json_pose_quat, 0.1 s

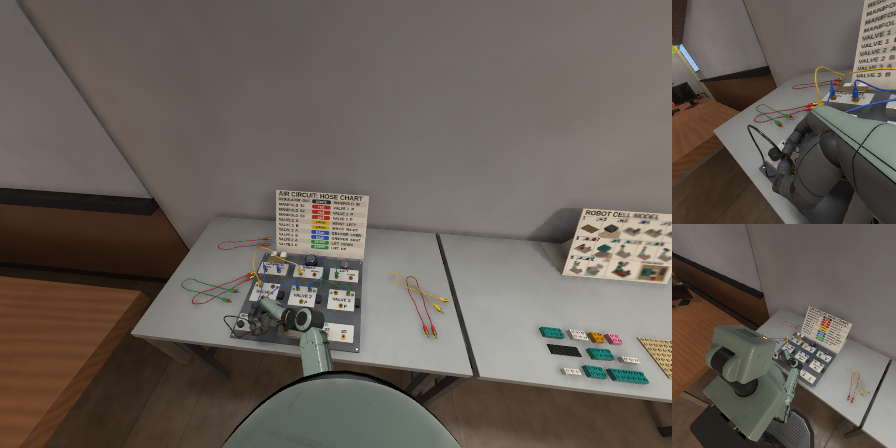R 437 325 61, -35 72 -60, 91 41 -5, 0, tips 22 42 128, 25 67 131, 8 55 75, -14 52 67. Base. Head 3 44. Camera 112 4 889, 72 4 -70, 5 -100 0
{"arm": {"position": [0.437, 0.325, 0.061], "rotation": [0.386, -0.494, -0.746, -0.224], "gripper": 0.000, "thumb": [0.022, 0.042, 0.128], "index": [0.025, 0.067, 0.131], "middle": [0.008, 0.055, 0.075], "ring": [-0.014, 0.052, 0.067]}, "base": [0.000, 0.000, 0.000], "head": [0.053, 0.769]}

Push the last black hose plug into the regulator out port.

{"arm": {"rotation": [0.386, -0.495, -0.746, -0.224], "thumb": [0.024, 0.058, 0.120], "index": [0.028, 0.051, 0.122]}}
